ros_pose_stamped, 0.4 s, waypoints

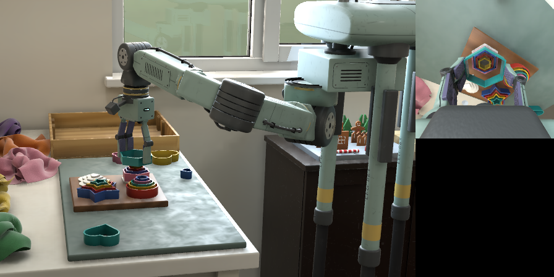R 652 -83 101, 0 0 -100, -50 87 0, 74. Base. Camera 872 1527 547, -24 -94 -24, -97 24 2
pose: {position: {x: 0.6517, y: -0.0825, z: 0.1006}, orientation: {x: -0.259, y: 0.966, z: 0.000, w: 0.000}}
gripper: {position: 0.0737}
base: {forward: 0.0000, left: 0.0000, turn_left: 0.000}

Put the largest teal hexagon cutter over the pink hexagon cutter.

pose: {position: {x: 0.6517, y: -0.0824, z: 0.0862}, orientation: {x: -0.270, y: 0.963, z: 0.000, w: 0.000}}
gripper: {position: 0.0689}
base: {forward: -0.0007, left: 0.0000, turn_left: 0.000}
